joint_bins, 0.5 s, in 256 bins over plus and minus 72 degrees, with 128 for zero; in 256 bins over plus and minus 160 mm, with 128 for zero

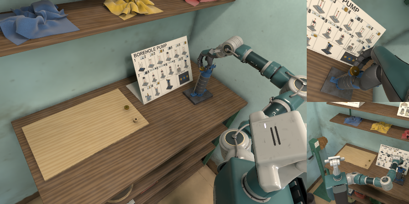R joints 64 139 -67 96 -81 57 -164, 158 -694 240, 0 0 -100, 62 -79 0, 24, tips 15 28 124, 24 67 125, 6 67 125, -10 40 64, -21 39 58. Torso joints 702. Base. Camera 340 260 886, 4 -69 -72, -98 -18 12

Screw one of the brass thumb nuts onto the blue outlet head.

99 127 137 138 100 144 226 12 129 143 123 127 120 126 128 121 126 128 128 123 128 129 124 129 128 128 128
